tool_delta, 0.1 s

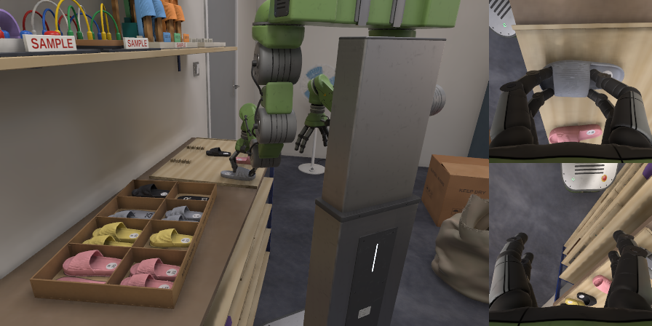R 300 412 1283, 0 100 0, -92 0 -40, 126, tips 18 -74 147, 18 74 147, -18 74 147, -18 -74 147. L 2 527 1297, -10 99 3, -96 -10 25, 55, tips 18 35 146, 18 -36 146, -18 -36 147, -18 35 146. Base. Camera 575, 0 36 93, 100 -1 0

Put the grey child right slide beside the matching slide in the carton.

R500500500 L500500500500500500495t500498500i500504500m500504500r500496500 B500500500
